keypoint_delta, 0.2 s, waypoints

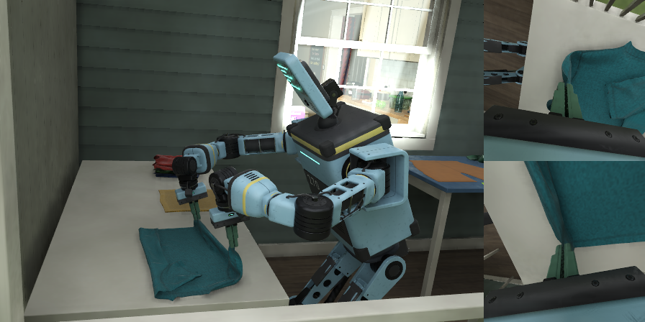R -123 656 1607, 25 96 7, -92 26 -30, 2. L 20 602 1282, 20 98 6, -93 21 -31, 2. Base. Camera 1514, 2 26 97, 100 -8 0

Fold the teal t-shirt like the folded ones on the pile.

R469501489521489508531491512 L443489481527495508517493504 B501500500
